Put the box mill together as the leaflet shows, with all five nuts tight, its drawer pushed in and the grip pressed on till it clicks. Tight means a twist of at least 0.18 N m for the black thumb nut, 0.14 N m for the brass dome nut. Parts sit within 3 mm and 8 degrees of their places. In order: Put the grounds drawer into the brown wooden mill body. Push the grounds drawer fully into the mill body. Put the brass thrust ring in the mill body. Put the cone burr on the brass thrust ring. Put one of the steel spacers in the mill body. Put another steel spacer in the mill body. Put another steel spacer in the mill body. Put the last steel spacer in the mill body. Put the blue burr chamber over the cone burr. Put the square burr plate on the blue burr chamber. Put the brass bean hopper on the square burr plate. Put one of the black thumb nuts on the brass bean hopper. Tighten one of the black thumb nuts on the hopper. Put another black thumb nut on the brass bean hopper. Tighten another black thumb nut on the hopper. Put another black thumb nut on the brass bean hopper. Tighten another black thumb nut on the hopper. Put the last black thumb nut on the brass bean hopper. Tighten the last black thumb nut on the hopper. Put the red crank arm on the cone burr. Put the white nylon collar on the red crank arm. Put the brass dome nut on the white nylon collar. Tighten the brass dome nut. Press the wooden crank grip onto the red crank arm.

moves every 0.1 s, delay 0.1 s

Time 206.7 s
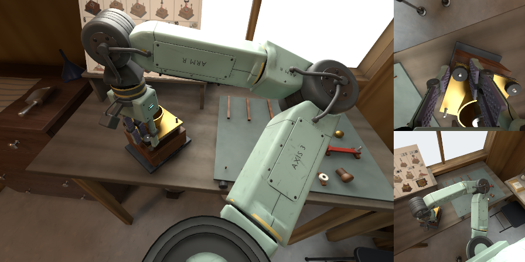C548 R466588323500600500403500523034e553549316

R500500504500445500500e501497498
R500500502500445500500e500500500
R500500500500445500500e499503502
R500500500500444500500e497511507
R500500500500448500465e499505503
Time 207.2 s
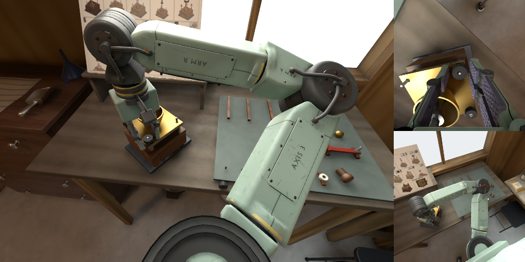C548 R466588324500600500435500424034e553551317

R499500500500466500500e498498500
R500500500500487500500
hold
R500500500500500500500
hold
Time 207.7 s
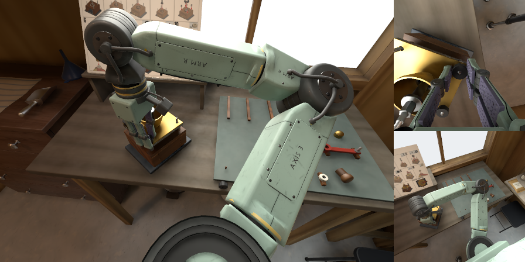C548 R466588324500600500462500408025e553551317

R500500500500504500500
R500500500500522500500
R500500500500543500500e504475485
R500500500500553500500
R500500500500555500500e502482489
